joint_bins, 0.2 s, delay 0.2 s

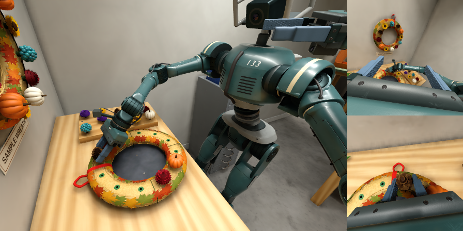R joints 77 13 -88 66 -136 56 57, 680 -30 55, 67 11 -74, 16 -99 0, 38. L joints 53 50 25 140 -82 86 33, 307 218 471, 71 -70 -7, -70 -71 11, 110. Torso joints 413. Base. Camera 649 443 473, -42 -75 -51, -89 46 5

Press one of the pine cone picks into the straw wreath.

128 128 128 129 128 129 128 64 128 128 128 128 128 128 128 255 128 128 128 128
